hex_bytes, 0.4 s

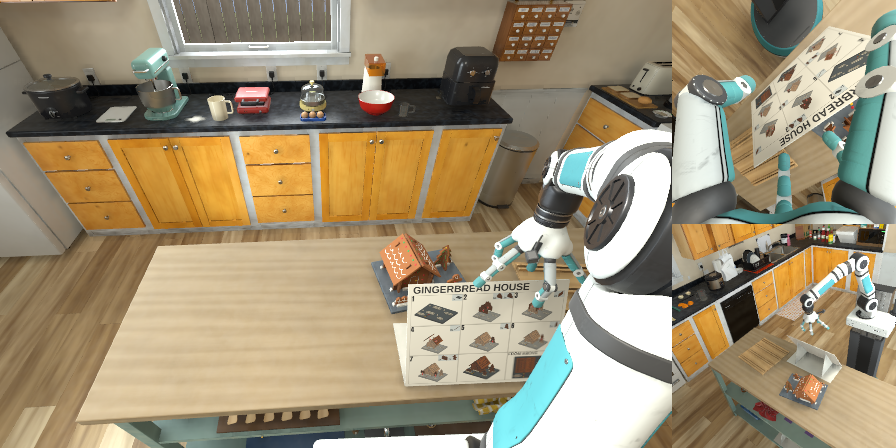R 410 564 427, -2 98 -20, 8 20 98, 109, tips 0 -63 146, 112 -37 129, 37 51 147, -37 51 147, -113 -37 129. Base. Camera 1795, 0 68 73, 100 0 0

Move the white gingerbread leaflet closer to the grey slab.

7C977180B7FC80581817980075080280080080086E88B80379288D803800800800800800800
